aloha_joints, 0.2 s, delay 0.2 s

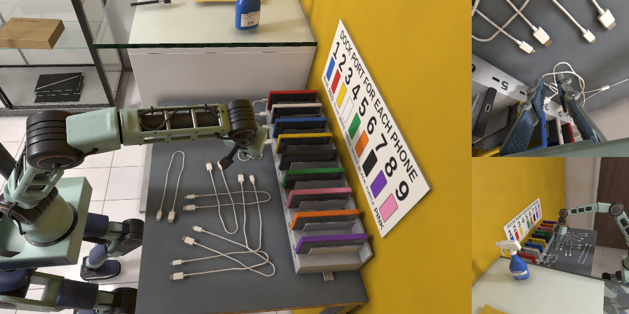R joints 24 31 36 74 4 66 -59, 631 99 69, 20 39 -90, -90 44 0, 22. Torso joints 156. Base. Camera 502 -477 802, 9 61 -79, 99 -10 4
[0.421, 0.544, 0.636, 1.285, 0.069, 1.153, -1.027, 0.16, 0.156, 0.000, 0.000, 0.000]

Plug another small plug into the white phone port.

[0.462, 0.777, 0.700, 0.962, 0.009, 1.485, -1.481, 0.16, 0.156, 0.000, 0.000, 0.000]
